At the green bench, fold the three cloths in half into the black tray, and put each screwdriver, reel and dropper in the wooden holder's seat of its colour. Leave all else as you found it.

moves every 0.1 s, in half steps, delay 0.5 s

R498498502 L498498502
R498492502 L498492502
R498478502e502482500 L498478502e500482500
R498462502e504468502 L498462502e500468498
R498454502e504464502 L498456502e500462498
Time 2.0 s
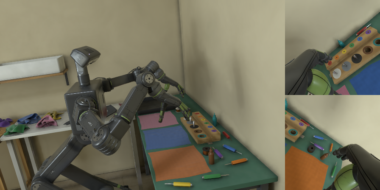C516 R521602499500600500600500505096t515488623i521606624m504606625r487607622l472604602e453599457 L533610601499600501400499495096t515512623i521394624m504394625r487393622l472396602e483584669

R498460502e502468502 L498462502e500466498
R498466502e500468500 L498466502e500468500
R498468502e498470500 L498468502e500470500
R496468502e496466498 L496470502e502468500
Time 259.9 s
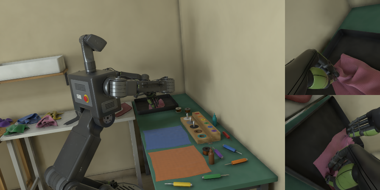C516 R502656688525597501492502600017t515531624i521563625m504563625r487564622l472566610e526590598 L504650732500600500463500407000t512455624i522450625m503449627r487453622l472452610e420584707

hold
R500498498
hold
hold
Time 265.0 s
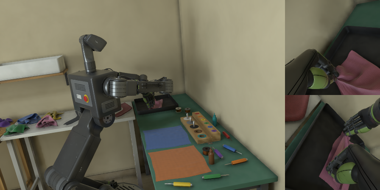C516 R493654690514599500505500600000t514548623i522552626m504544623r487547622l472549609e523592601 L501652739500600499463499407000t512455624i522451625m503449627r487453622l472452610e417585708

R498506496 L502502500
L502500500
R500502496
hold
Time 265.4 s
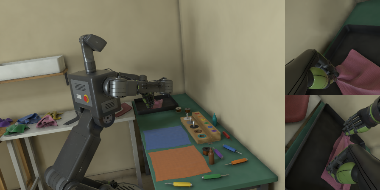C516 R492654690514599500506499600000t514548623i522552626m504544623r487547622l472549609e523592601 L500653739500600499463499407000t512455624i522451625m503449627r487453622l472452610e417585708

hold
R500498498500500500500 L500498498500500500500
hold
hold
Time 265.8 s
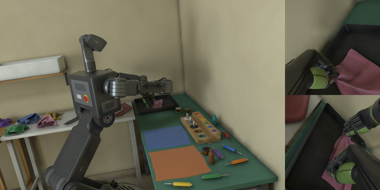C516 R492655690514599500506500600000t514548623i522552626m504544623r487547622l472549609e523593602 L500654739500600499463499407000t512455624i522451625m503449627r487453622l472452610e417586708

hold
R500498498 L500498498500500500500
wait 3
Ri496476488
Rt506529483i497479490m501495497r500503500l499503501 Lt508467481i498516492m502511493r500497500l500497500
Rt503507495i499497498m500508500r500508500l498509501 Lt505489494i499501498m501498497r500492500l498487501
Rt501482502i499512500m500522504r499517500l499520501 Lt504513500i500486500m501489498r500482500l499482500
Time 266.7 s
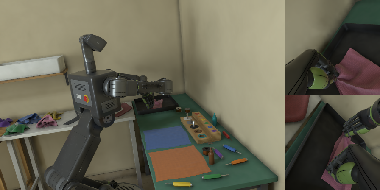C516 R492655691513599500506499600000t514548623i522552626m504544623r487547622l472549609e523593602 L501654739500600499463499407000t512455624i522451625m503448627r487453622l472452610e417586708

Rt501475502i499516499m500519502r500517500l500518500 Lt504521501i500481501m501485499r499480501l501483500
Rt501472503i499516499m500512501r501510499l502512499 Lt505524501i500481500m501486499r501487500l501490499
Rt500487500i499509499m501508499r501508500l502505499 Lt501513501i500491500m500492500r501494500l501494499
Rt500497500i500502500 Lt500503500i500499500m500498500
Rt500502500
hold
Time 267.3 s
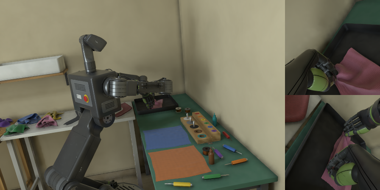C516 R492655691513599500506500600012t515535624i521562626m503562626r487562622l471567610e523593602 L500654739500600499463499407012t515464624i521438625m504438625r487436622l471434610e417586708

hold
hold
hold
L498496498
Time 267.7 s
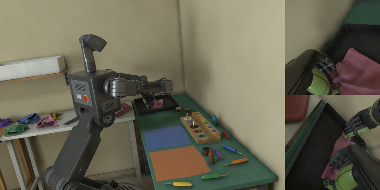C516 R492655691513599500506500600032t515523624i521570625m504569625r488569622l473571609e523593602 L501654739500600499463499407032t515477624i521430625m504430625r488431622l472428609e417586708

hold
R498492496 L498490500
R498486494 L500482502502498500500
R500474494 L500468502
R502460494 L500456498502500500500
R506444492500508502500 L498444496502506500500
R512434488500518504500 L496436492500512500500
R514426484500524504500 L494428488500516500500
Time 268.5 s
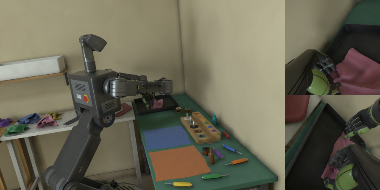C516 R492654690514599500506500600030t515524624i521569625m504570625r488570622l473571609e523593602 L500653739500600499463499407030t515476624i521431625m504430625r488431622l472428609e417586708

R514422482500526504500 L494422484500518500500
R510442486500518504500 L496438488500512500500
R504474492500508502500 L498472494500506500500
hold
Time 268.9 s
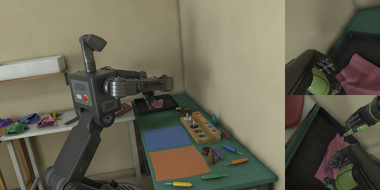C516 R493645689512599499510500600030t515524624i521569625m504570625r488570622l473571609e525588601 L500643739500600500461500408030t515476624i521431625m504431625r488431622l472428609e416581709

hold
hold
R498498498
R498500498t500505500i500495500m500496500r500495500l500495500
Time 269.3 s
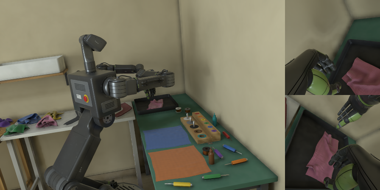C516 R496631686509600498525500597030t515524624i521569625m504570625r488570622l473571609e527581599 L499630737500600500452500412030t515476624i521431625m504431625r488431622l472428609e411574712

R498504502
R496512508t500505500i500495500m500496500r500494500l500495500
R494522516500502500500t500504500i500495500m500496500r500494500l500495500
R490532524t500504500i500495500m500496500r500494500l500495500
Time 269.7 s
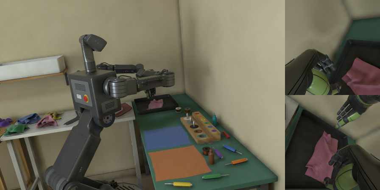C516 R496631686509600497525500597030t515524624i521569625m504570625r488570622l473571609e527580600 L500630737500600500451500413030t515476624i521431625m504431625r488431622l472428609e411574712

R488542528502502502500t500504500i500495500m500496500r500494500l500494500
R486548530502504502500t499504500i500495500m500496500r500494500l500494500
R486548526t499504500i500495500m500496500r500494500l500494500
R488544520502502502500t500504500i500494500m500496500r500494500l500494500
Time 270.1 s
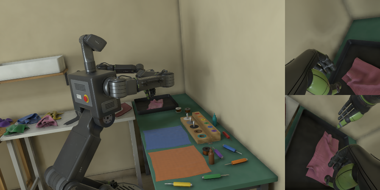C516 R495633688509600497525500597020t515530624i521564625m504565625r488564622l473566609e526581601 L500630737500600500451500413030t515476624i521431625m504431625r488431622l472428609e411574712

R488542512t500505500i500494500m500496500
R490538506t500505500m500495500
R494530498502502500500t500505500m500495500
R496522492t500504500m500495500
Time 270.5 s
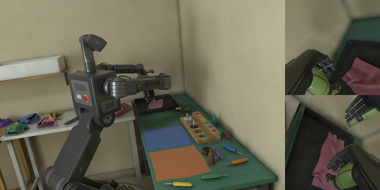C516 R492644695508600497528501596009t515535624i521557626m504560625r488556622l472558610e521586606 L500630737500600500451500413030t515476624i521431625m504431625r488431622l472428609e411574712

R498516484t501507498i499495498m500499499
R500508478t502519492i499489495m500497498
R500504474t503522490i498485494m500496497r500496500l500498500
R500500472t505533482i497478490m501492496l500496500
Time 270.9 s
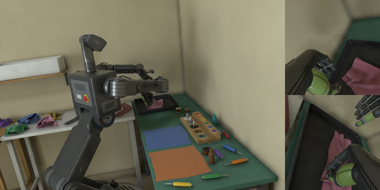C516 R490653697507600497529501596000t515540625i521552626m504554625r488551622l472553610e517592609 L499630737500600500451500413030t515476624i521431625m504431625r488431622l472428609e411574712

R500496474t507536478i498474487m501491495
R498494476
R500488476
R502480478500502502500
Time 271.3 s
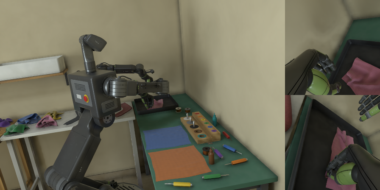C516 R490656694507600498530500596000t514545624i521551626m504552624r488551622l472553610e518594608 L499630737500600500451500413030t515476624i521431625m504431625r488431622l472428609e411574712

R504468482500504502500
R506458484500506502500e510488490
R506456486500506502500
R506460486500506502500t507530482i497479489m500491496r500502500
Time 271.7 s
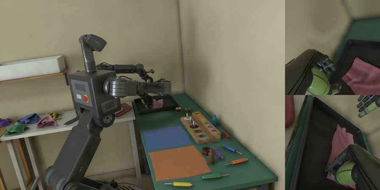C516 R490656689507600498530500596000t513548622i522550626m505552624r488547622l472549610e521594604 L499630737500600500451500413030t515476624i521431625m504431625r488431622l472428609e411574712

R506468490500506502500i497480490r500504500l500504500
R504480494t506527485i498483491m500493496
R502490496500502500500t504518491i499488495m500496498
Rt503512494i500491496m500498499
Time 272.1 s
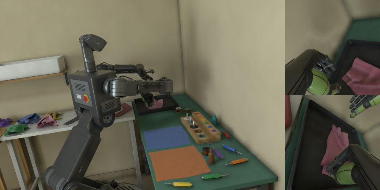C516 R491649685506600498533500594000t513548622i522550626m505552624r488547622l472549610e524592601 L499630737500600500451500413030t515476624i521431625m504431625r488431622l472428609e411574712

Rt502506497i499494498m500499500
Rt500495501i498502501m500501501
R500498496t501495501i500501501 L498498494t500502500i500498500m500498500r500498500l500498500
R502496490t501490501i500506501m499506500r500506500l499505500 L496498488
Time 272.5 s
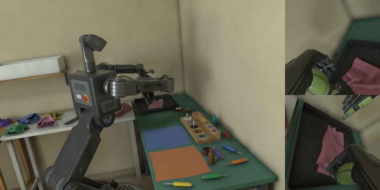C516 R492643684505600498536500593000t513548622i521551626m503552624r488551622l472553609e525589600 L500630737500600500451500413030t515476624i521431625m504431625r488431622l472428609e411574712

R508492482t501481502i502515502m500514502r500511500l499513500 L490498480
R516486468502500502500t501477501i500522501m501514500r500520501l500518500 L482498462
R522482454t500483501i500519501m501512500r500515500l501513500 L473502446
R527480442502502504500t500491500i499512499m501507499l501508499 L467504432500502498500
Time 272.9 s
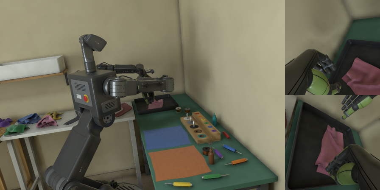C516 R492643684505600498536500593000t513547622i523550626m503553625r488551622l472553610e525589600 L500630737500600500451500413030t515476624i521431625m504430625r488430622l472428609e411574712

R531480438t501497500i499504498 L467504424
R533482438500500504500 L471504422500502500500
R535488440500500504500l500501500 L477506422500502500500
R537494442t501501501i499500500m500499500 L483508418498502500500
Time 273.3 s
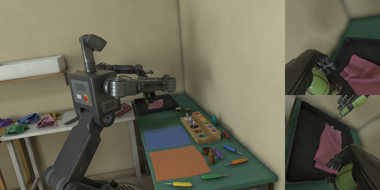C516 R494641679504600499536500593025t513526623i523565628m503567626r487567623l472569610e528588596 L497630731500600500451500413034t515478624i521429625m504429625r488429622l472426609e409573712

R537496442500502502500i499499500 L487510416
R537498442 L489510416500502500500
R537500444500500502500 L489510416500502500500
R537500446502500504500 L489510416
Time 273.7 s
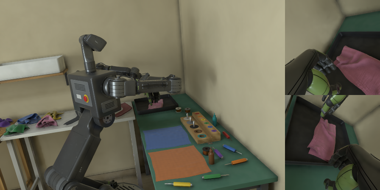C516 R501637666502600500537499593036t514521623i522572626m504572626r488572622l472574609e534586582 L490632715501600501450502413034t515478624i521429625m504429625r488429622l472426609e404573714

R537498446 L489510418498502500500
R531498450 L491508428
R526500458 L491506440
R518500472500502502500 L492504456
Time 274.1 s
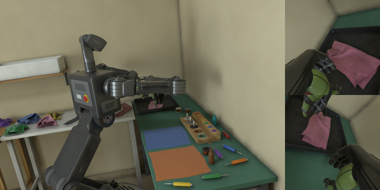C516 R510637653501600500538499593034t515522624i521571626m504571626r488572622l472574609e537584565 L487634697502600501449502414034t515478624i521429625m504429625r488429622l472426609e407575713

R510498484 L494502476
L496500490
L498498498
hold
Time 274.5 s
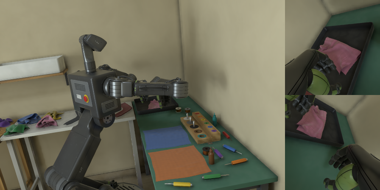C516 R518637642500600502538499593034t515522624i521571626m504571626r488572622l472574609e537583549 L486637680502600500448501414034t515478624i521429625m504429625r488429622l472426609e415577710

R498498500
hold
hold
hold
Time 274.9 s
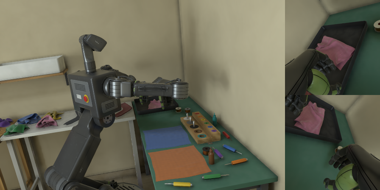C516 R520637639498600502538499592034t515522624i521571626m504571626r488572622l472574609e536583543 L485637675502600500448501414034t515478624i521429625m504429625r488429622l472426609e419578708

R498498502 L496500502
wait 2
R496498500
B499500497
B495500488
B491501475
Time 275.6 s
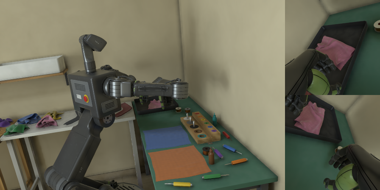C516 R520637639499600502539499592034t515522624i521571626m504571626r488572622l472574609e536583544 L485637675501600500448501415034t515478624i521429625m504429625r488429622l472426609e419578708

B486501463
B482501452
B479502443
B477503436
B474503430
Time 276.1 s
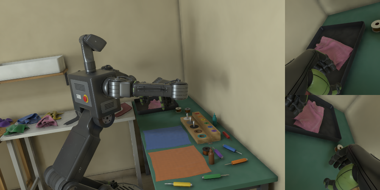C516 R520638636498600501541499591034t515522624i521571626m504571626r488572622l472574609e535583541 L486638673501600500446501416034t515478624i521429625m504429625r488429622l472426609e420578707

L498498502 B473503426
B472503424
B473503426
B474503429
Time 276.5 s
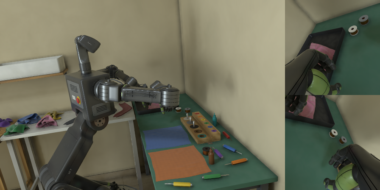C516 R519637613499600502555499584034t515522624i521571626m504571626r488572622l472574609e521583520 L491637655502600500433501425034t515478624i521429625m504429625r488429622l472426609e430578701

B476503434
B478502440
B481501449
B485501458
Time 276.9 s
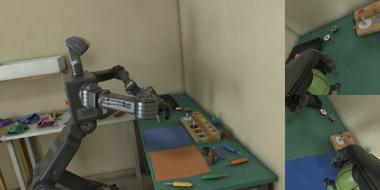C516 R511637581499600502572499569034t515522624i521571626m504571626r488572622l472574609e493583491 L494637629501600500418501442034t515478624i521429625m504429625r488429622l472426609e445578687

B489501470
B493501482
B498500493
hold
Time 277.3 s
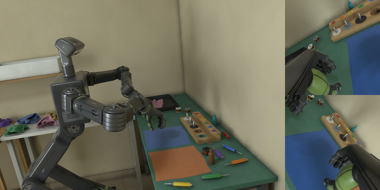C516 R499637556500600502584499554034t515522624i521571626m504571626r488572622l472574609e462583471 L491637606501600499409501460034t515478624i521429625m504429625r488429622l472426609e455578673

hold
hold
hold
hold
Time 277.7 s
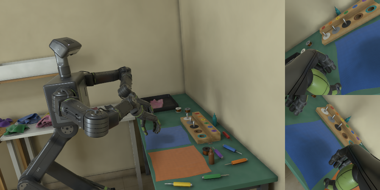C516 R493637547500600502589499546034t515522624i521571626m504571626r488572622l472574609e445583463 L489637597501600499406501467034t515478624i521429625m504429625r488429622l472426609e459578665

hold
hold
R498506502 L500506502
R496514504 L498514502
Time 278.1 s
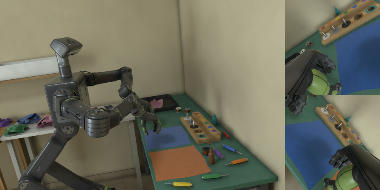C516 R493637547500600502588499547034t515522624i521571626m504571626r488572622l472574609e445583463 L489638597501600499406501467034t515478624i521429625m504429625r488429622l472426609e459578664

R494528508 L500526504498502500500
R492540510 L502538504
R492546510 L502548506498502498500
R494548508 L500550504
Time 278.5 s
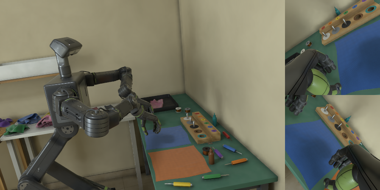C516 R493637547500600502589499547034t515522624i521571626m504571626r488572622l472574609e445583463 L489637597501600499406501467034t515478624i521429625m504429625r488429622l472426609e459578664

R496544506 L500544504500502500500
R496538504 L500536502
R496528502 L498528502
R498522502 L498522502
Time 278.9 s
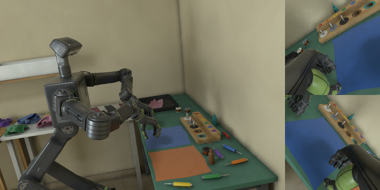C516 R492645548500600502589499546034t515522624i521571626m504571626r488572622l472574609e446586464 L490645597501600498405501468034t515478624i521429625m504429625r488429622l472426609e459581665

R498514500 L498514502
R498508500 L498508500
hold
hold
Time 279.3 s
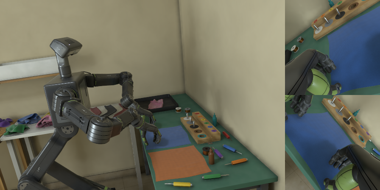C516 R492655549500600502589499546034t515522624i521571626m504571626r488572622l472574609e446591466 L490654598501600498405501469034t515478624i521429625m504429625r488429622l472426609e458587665

hold
hold
R498498502
R498502502 L498502502
